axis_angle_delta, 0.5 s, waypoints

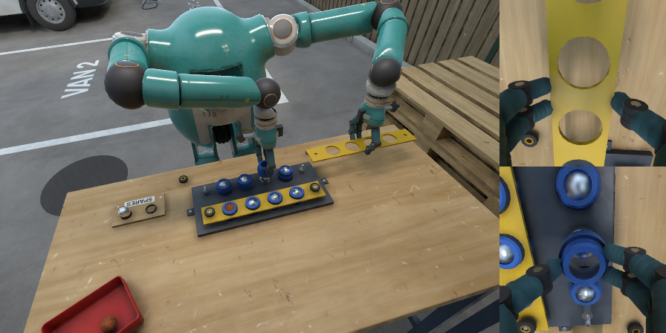R 367 85 934, 0 0 -100, -100 1 0, 35, tips 0 -26 145, 12 26 147, -12 25 146. L 366 398 938, -2 1 -100, 100 0 -2, 52, tips 0 34 145, 12 -35 146, -12 -35 146. Base. Camera 924 -73 1493, -70 14 -70, 24 97 -5

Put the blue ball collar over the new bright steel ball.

right position: 0.1 -0.1 -1.9; rotation: -0.34 -0.94 -0.01 0.2; gripper: 1.9; thumb: 0.0 1.1 -0.3; index: 0.0 -1.1 -0.3; middle: 0.0 -0.7 -0.2
left position: 0.0 0.0 0.0; gripper: 3.7; thumb: 0.0 -2.9 -0.8; index: 0.0 2.3 -0.5; middle: 0.0 2.4 -0.7
base: 0.0 0.0 0.0
